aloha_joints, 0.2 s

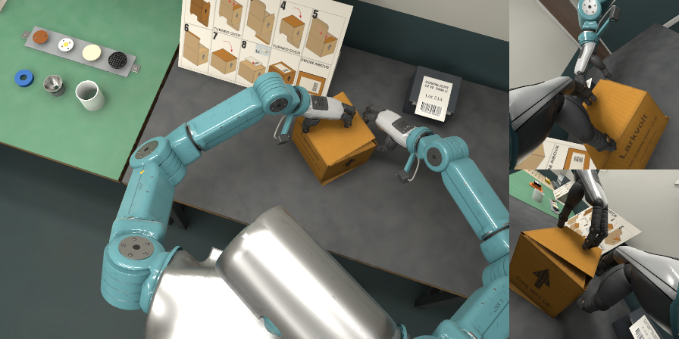R joints 63 37 -73 82 87 -33 -19, 561 -91 937, 8 28 -96, 61 74 27, 59, tips 15 9 124, 17 80 126, 4 85 125. L joints 53 21 -49 87 63 -61 -20, 532 17 971, 8 -16 -98, -44 88 -18, 82, tips 14 7 123, 21 -89 125, 4 -89 125. Torso joints 368. Base. Camera 10 18 2102, 30 11 -95, 33 -94 0
[0.918, 0.360, -0.858, 1.512, 1.098, -1.056, -0.346, 0.85, 0.014, 0.007, 0.123, 0.021, -0.089, 0.125, 0.004, -0.089, 0.125, 1.097, 0.640, -1.275, 1.423, 1.517, -0.582, -0.334, 0.61, 0.015, 0.009, 0.124, 0.017, 0.080, 0.126, 0.004, 0.085, 0.125, 0.368, 0.000, 0.000, 0.000]

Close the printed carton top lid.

[0.913, 0.338, -0.862, 1.498, 1.095, -1.028, -0.354, 0.68, 0.015, -0.024, 0.122, 0.021, -0.089, 0.125, 0.004, -0.088, 0.125, 1.096, 0.625, -1.278, 1.424, 1.530, -0.591, -0.351, 0.68, 0.015, 0.009, 0.124, 0.024, 0.092, 0.125, 0.004, 0.085, 0.126, 0.368, 0.000, 0.000, 0.000]
